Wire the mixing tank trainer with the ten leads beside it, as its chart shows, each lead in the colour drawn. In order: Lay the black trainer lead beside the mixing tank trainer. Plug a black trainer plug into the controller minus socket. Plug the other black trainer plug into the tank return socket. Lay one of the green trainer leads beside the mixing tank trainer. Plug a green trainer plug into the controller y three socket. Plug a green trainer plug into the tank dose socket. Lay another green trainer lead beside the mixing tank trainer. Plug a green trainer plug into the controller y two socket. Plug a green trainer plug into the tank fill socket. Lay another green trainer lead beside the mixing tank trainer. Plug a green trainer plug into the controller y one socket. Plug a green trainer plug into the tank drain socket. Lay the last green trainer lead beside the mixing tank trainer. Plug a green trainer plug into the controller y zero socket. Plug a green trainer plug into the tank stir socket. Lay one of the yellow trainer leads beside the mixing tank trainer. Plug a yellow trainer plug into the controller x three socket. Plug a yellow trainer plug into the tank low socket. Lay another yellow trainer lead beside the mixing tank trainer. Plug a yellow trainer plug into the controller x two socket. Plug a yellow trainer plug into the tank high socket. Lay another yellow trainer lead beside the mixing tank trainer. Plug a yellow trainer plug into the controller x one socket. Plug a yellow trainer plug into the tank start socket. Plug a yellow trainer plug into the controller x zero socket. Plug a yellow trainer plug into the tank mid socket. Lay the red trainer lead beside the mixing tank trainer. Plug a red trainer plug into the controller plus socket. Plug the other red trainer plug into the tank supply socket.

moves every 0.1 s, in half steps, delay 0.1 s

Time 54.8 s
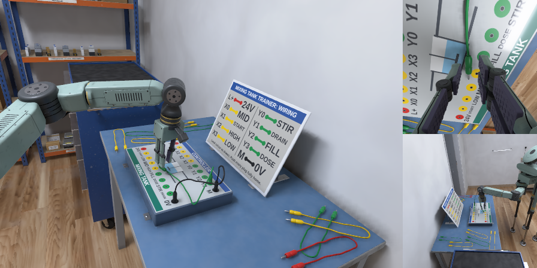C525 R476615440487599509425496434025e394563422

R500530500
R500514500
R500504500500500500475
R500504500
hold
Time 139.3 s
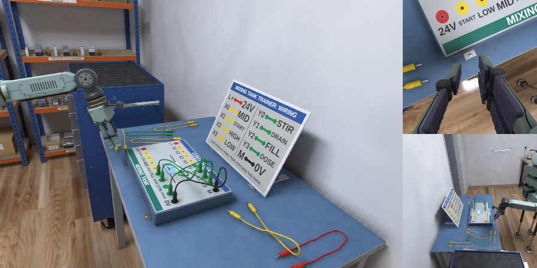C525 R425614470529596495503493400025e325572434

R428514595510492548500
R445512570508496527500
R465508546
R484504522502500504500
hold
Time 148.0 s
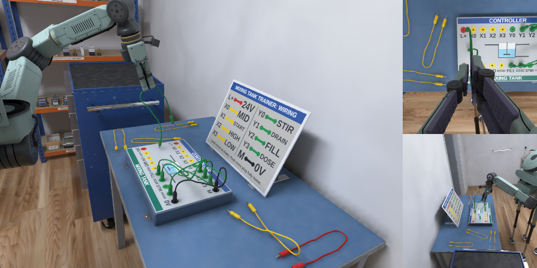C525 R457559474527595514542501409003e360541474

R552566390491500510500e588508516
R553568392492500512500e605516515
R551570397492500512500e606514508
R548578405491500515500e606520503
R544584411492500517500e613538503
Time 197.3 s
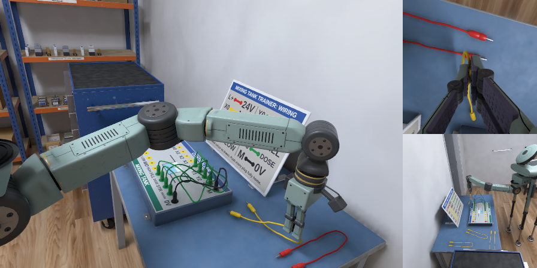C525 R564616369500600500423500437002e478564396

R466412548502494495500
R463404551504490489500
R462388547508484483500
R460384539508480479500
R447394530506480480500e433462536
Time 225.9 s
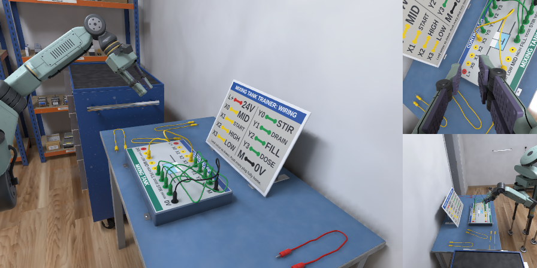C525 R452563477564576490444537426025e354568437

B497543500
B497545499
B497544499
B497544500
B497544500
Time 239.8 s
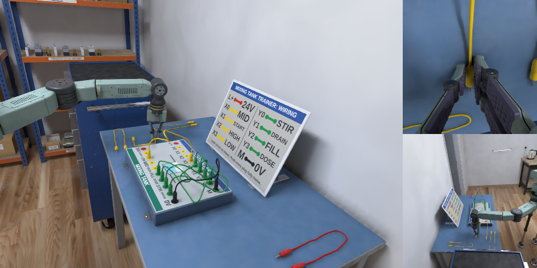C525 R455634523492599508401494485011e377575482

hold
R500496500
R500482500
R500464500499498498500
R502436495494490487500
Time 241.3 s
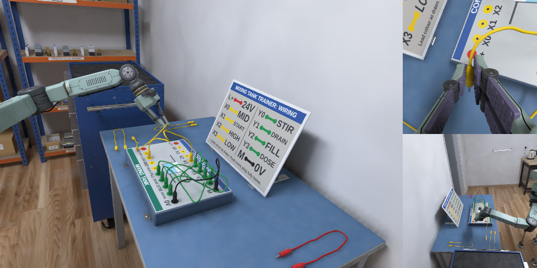C525 R468607500560577477434531432011e348584489

R542500427443478460500
R544506426441482460500
R547510427443486464500
R560522423452490471500
R566532427467494480500
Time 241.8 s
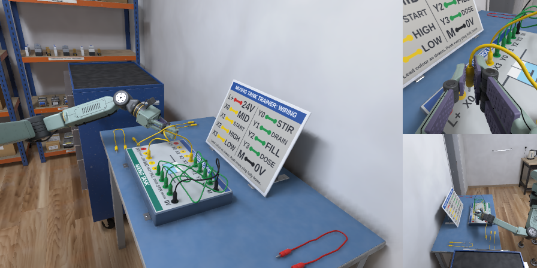C525 R481607480587531462458507410011e343613484

R554534448482498488500
R536528473
R518518490
hold
R500502500
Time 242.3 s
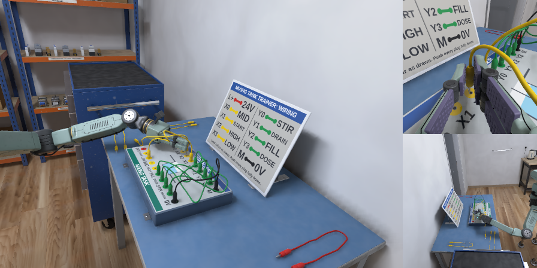C525 R491614470590520460460500409011e350625479

hold
hold
hold
R502500499
hold
hold
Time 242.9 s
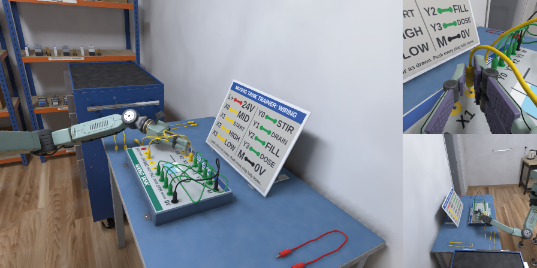C525 R491614470590520460460500409011e350625479

hold
R500500496499500498500
R499502494
R500502496497500499500
R500504500
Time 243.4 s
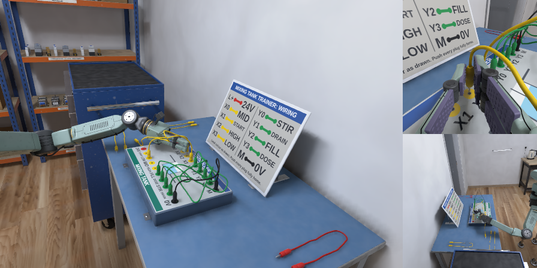C525 R492614470590519460460500409011e350626478

R500506500
R500508500
R500512500
R500514500
R500510500
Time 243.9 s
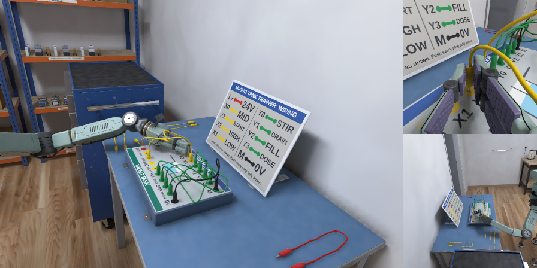C525 R492616470590519460459499409011e350627478

hold
hold
hold
R500514500502500504500
R502526499502500505500
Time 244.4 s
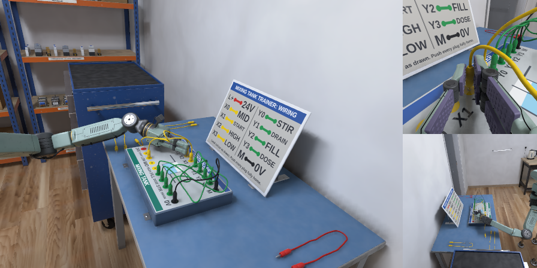C525 R492617470590518460460499409011e350628477

R502530499502500505500
R502528499502500505500
R502528499
hold
hold
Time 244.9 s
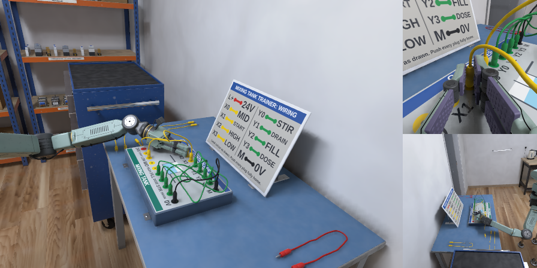C525 R492619470590519461460500408011e350629477

hold
R500510500499500503500
R498500501498500501500
R498498501500500500500
R498498501500500500514
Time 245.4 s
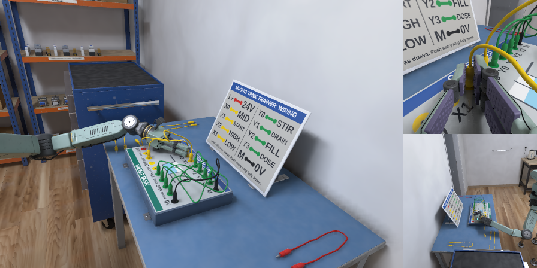C525 R492619470590519461460499408011e350629477

hold
hold
hold
hold
hold
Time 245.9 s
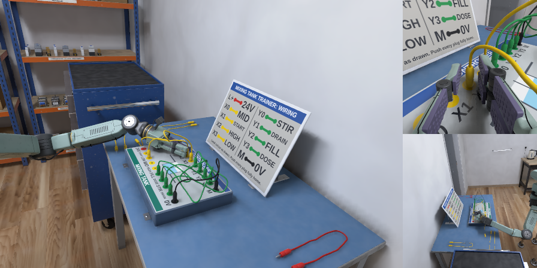C525 R491619470590519461460499408025e350629477

R498500501
R487498506
R472492515
R450472526506502504500
R435454535511502510500
R435442542526504524500
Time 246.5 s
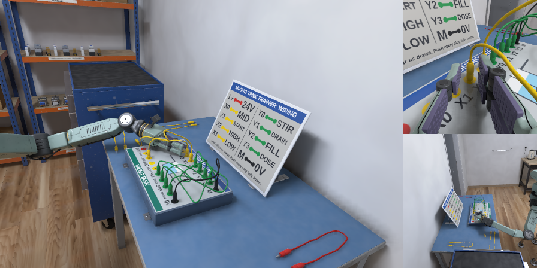C525 R486617472590520461460500408025e345628478

R444446542538506536500
R444462546545508542500
R438480553547512547500
R437496556545514548500
R439504555543516549500
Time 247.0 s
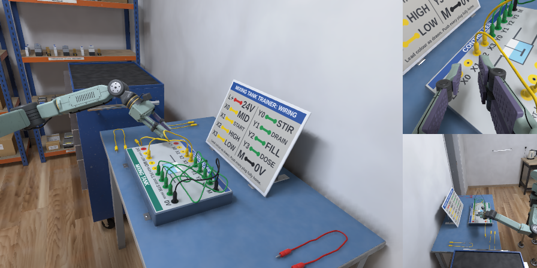C525 R469606484575558469452515413025e338598487

R437510556542518551500
R438512553540520550500
R440516553538522551500
R439518555537522554500
R442520552533522555500
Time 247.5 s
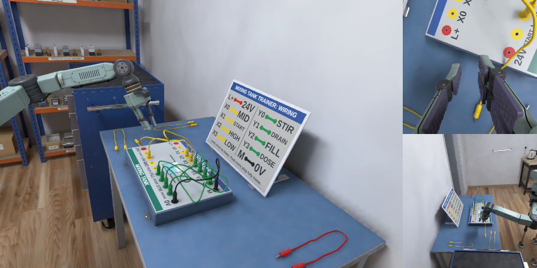C525 R452608498537592487431518430025e344573488

R440522553530524554500
R440530553523520547500
R440538553516514537500
R458542538510508522500
R478536519
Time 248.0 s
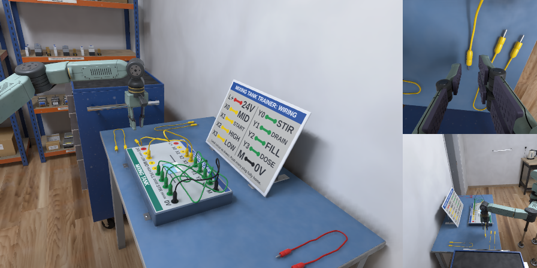C525 R436615512494600507416499446025e353562485

R493522505
hold
hold
hold
R505514496500502500500
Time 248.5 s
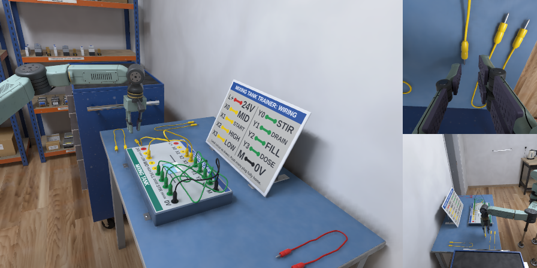C525 R433620515490599509416496447025e352564486

R511532491500504500500
R517554488499506498500
R519564487499506498500
R513556490
R507540495500502500500
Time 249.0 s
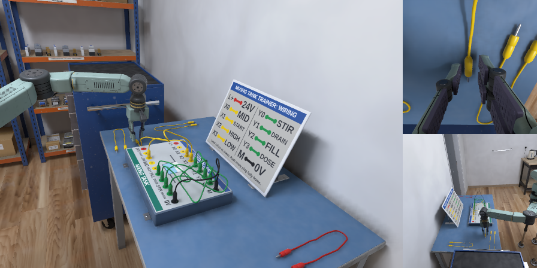C525 R436629513491599508414497450025e353569487

R501518497
R499506498500500500475
hold
hold
hold
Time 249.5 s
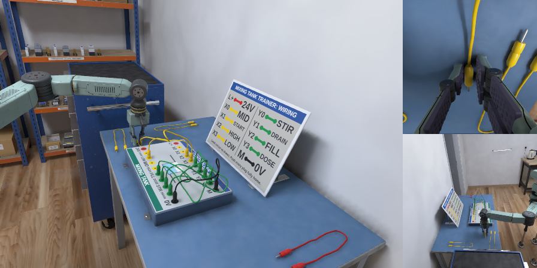C525 R437634512491599508413496450014e354571487

hold
hold
hold
hold
hold
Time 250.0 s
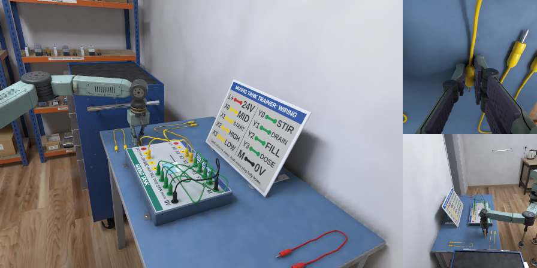C525 R437634512491599508413497450011e354571487

hold
R501500502
R501488502
R500468500499500498500
R499436492498496490500
R501414482496490480500
R499416459494480466500
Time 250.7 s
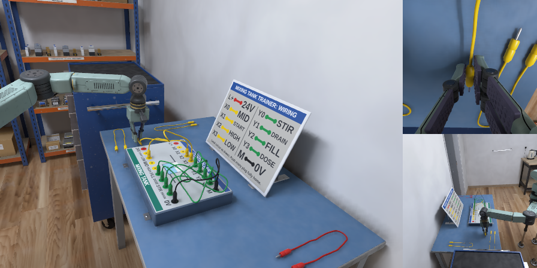C525 R437628511494600508414499450011e352568487

R500434436488472453500
R500444421483470446500
R502448416478470446500
R504454415477472447500
R504456415474472446500
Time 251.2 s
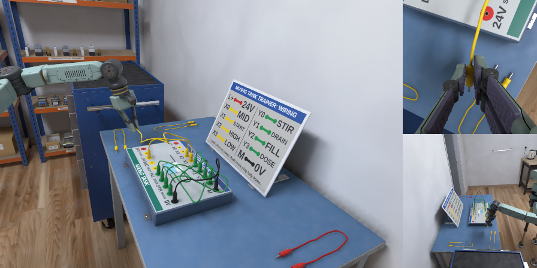C525 R437610495533594502433525430011e329568486

R506458414470476447500
R510462413466478447500
R515470410463478446500
R520478411461480447500e458602479
R530492410460484450500e480618480
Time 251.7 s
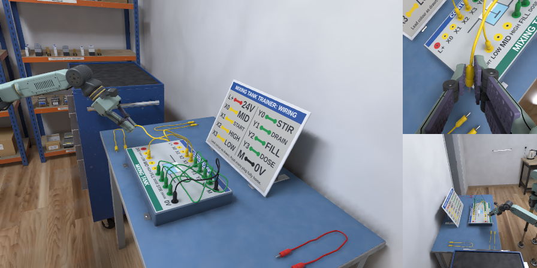C525 R439600475570571494462530412011e309585481

R542510416460488450500e498632477
R553532422459490450500e517660464
R559546430459494452500e535682445
R566556442470498467500
R571560453483498481500
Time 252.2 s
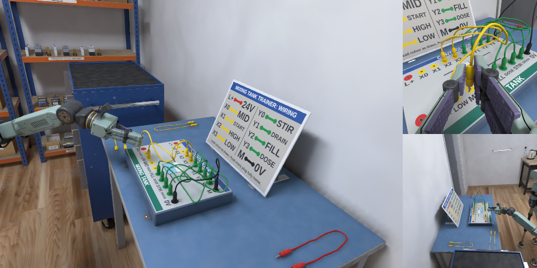C525 R452603452596525486484506401011e310622473

R556548473
R536534487
R516518497
hold
hold
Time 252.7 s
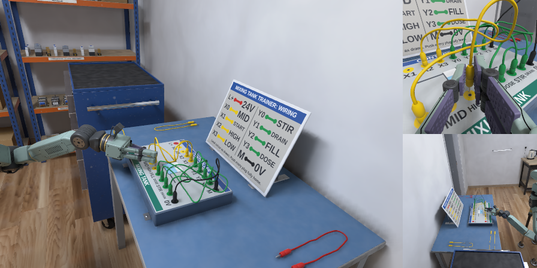C525 R464614445598516485485500401011e322639467

hold
R499502498497500499500
R497506497497500497500
R497508497
R499508498
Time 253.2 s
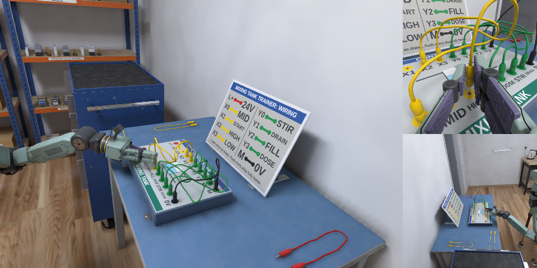C525 R464615445598514485485499401011e321640466

R502512499
R501514502
R500510500
R500506500
hold
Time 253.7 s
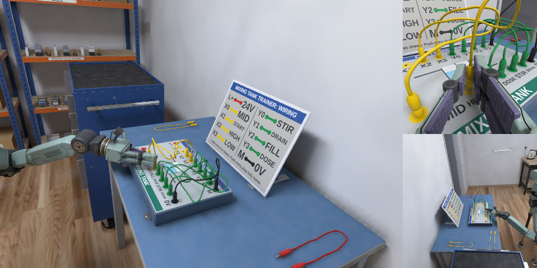C525 R464617445598514485485499401011e320642464

hold
hold
R500516500500500504500
R502526499501502506500
R502530499499502507500
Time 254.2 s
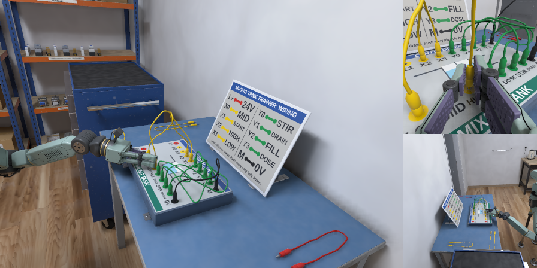C525 R464618445598514485485499401011e320642464

R502530499500500509500
R502528499
hold
hold
hold
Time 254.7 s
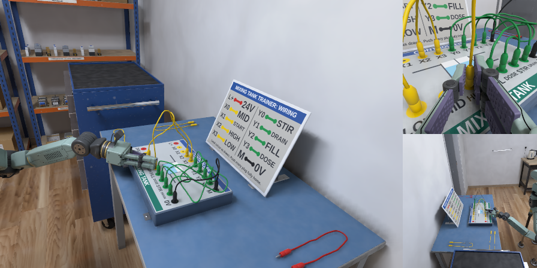C525 R464620445598514485485499401011e320642464

hold
R502520499
R500510500500500504500
R500500500498500501500
R500498500
R500498500500502500514
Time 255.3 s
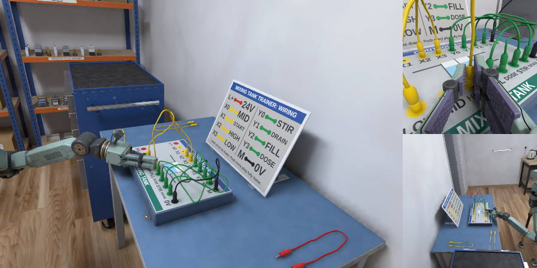C525 R464620445598514485485499401011e320643463

hold
R500498500500500500500
R500500500
hold
hold
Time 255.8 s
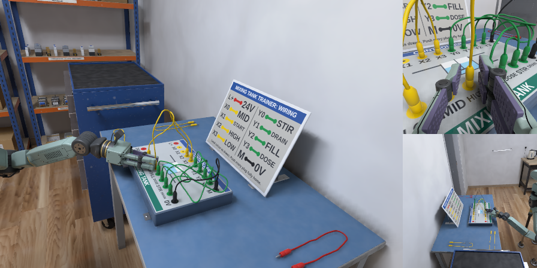C525 R464619445598514485485498401025e320642464

R496500502
R484498503
R466494508e460474504
R440482527502500505500e428438516
R416472548506500513500e408402523
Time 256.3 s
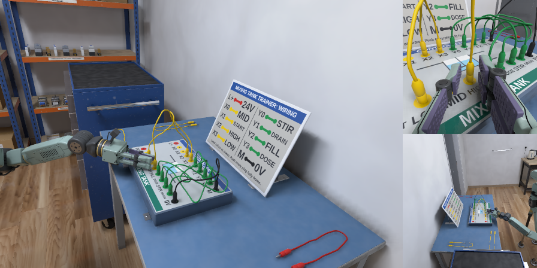C525 R459618446598515485485498401025e315640464

R412466567516502532500e420374537
R418466582524506550500e446342550
R423474588527510560500e469326549
R426484589527512562500e485340535
R428496590527514562500e509362526
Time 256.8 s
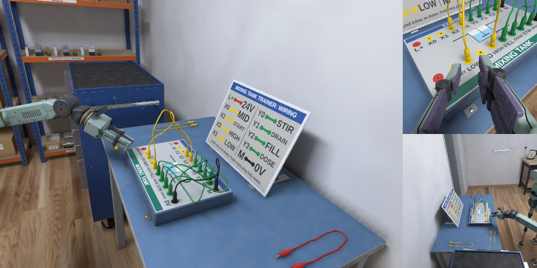C525 R436611466584553487480509402025e298606473

R430504590526514563500
R429508592525516566500
R433512591522516565500
R433516591519518564500
R432516593517518564500
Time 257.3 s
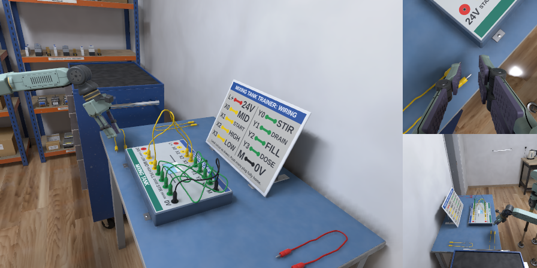C525 R417613489540591494460511409025e303575478

R432516589515516559500
R436516583513514549500
R451512563507508530500
R470508542504504514500
R484504522
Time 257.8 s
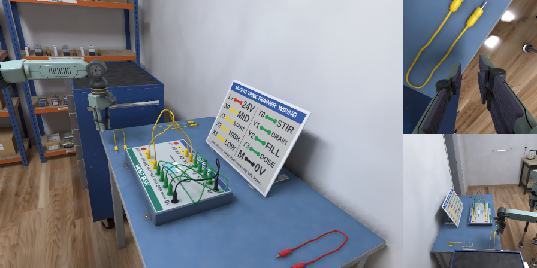C525 R403617508502600499448500415025e315561481

hold
hold
hold
B503499500
B512498500
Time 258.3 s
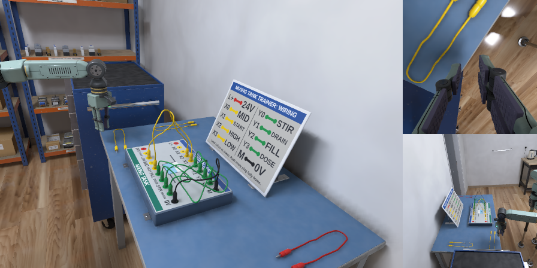C525 R400617510500600500447500415025e315561481

B525497500
B538495500
B549494499
B557493499
B563492499
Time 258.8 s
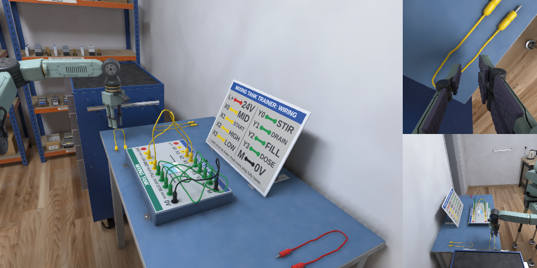C525 R415617521500600500447500415025e327561489

B565491500
B563491500
B559492500
B552493500
B544495499
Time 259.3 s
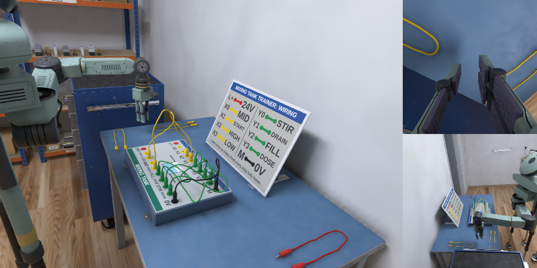C525 R441618541500600500447500415025e353561510

B532496499
B519498500
hold
R497498499
hold
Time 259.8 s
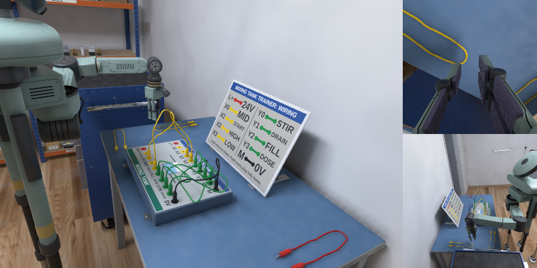C525 R451618549500600500447500415025e366561519

hold
hold
hold
R501512506
R503524512500498500492
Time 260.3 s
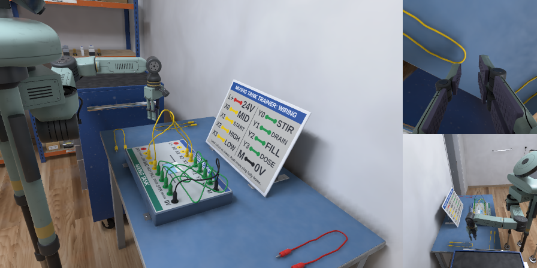C525 R451618549500600500447500415025e365561519

R504530509
R502526504
R500516500
hold
hold
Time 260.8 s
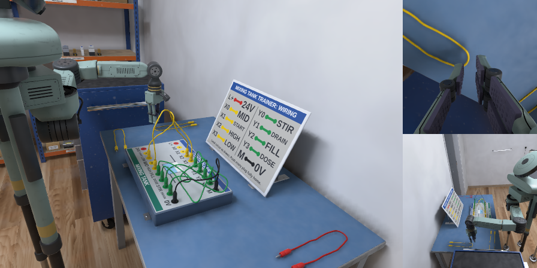C525 R451624550500600500447500415017e366564520

R500500500
hold
R500506500500502500500
R502518499500504500500
R503534501500508500500
R503548501500510500500
R503546501500508500500
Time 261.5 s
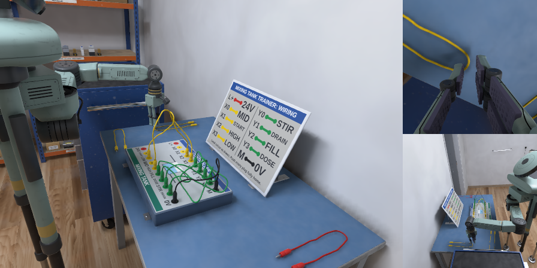C525 R451629551500600500444500417017e366566521

R502536499
R500522500
hold
R500504500500500500491
R500504500500500500491
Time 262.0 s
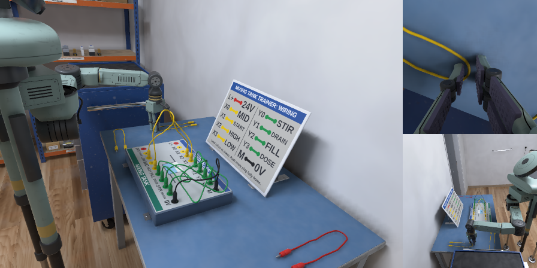C525 R452635550500600500442500419017e366570521

R500504500500500500492
R500504500500500500486
hold
hold
hold
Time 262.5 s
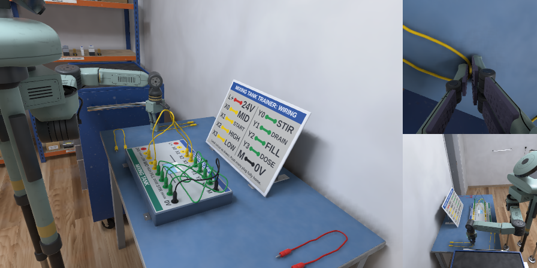C525 R452635551500600500442500419004e366570521

hold
hold
hold
hold
hold
